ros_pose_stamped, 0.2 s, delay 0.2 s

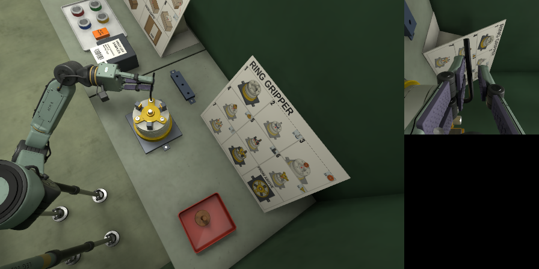R 611 228 143, 88 -48 0, 0 0 100, 16. Base. Camera 537 -190 760, 24 27 -93, 90 -42 11
pose: {position: {x: 0.6107, y: 0.2276, z: 0.1429}, orientation: {x: 0.608, y: 0.360, z: 0.360, w: 0.610}}
gripper: {position: 0.0164}
base: {forward: 0.0000, left: 0.0000, turn_left: 0.000}

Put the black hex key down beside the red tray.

pose: {position: {x: 0.6123, y: 0.2274, z: 0.1447}, orientation: {x: 0.672, y: 0.397, z: 0.312, w: 0.541}}
gripper: {position: 0.0163}
base: {forward: -0.0001, left: 0.0000, turn_left: 0.000}
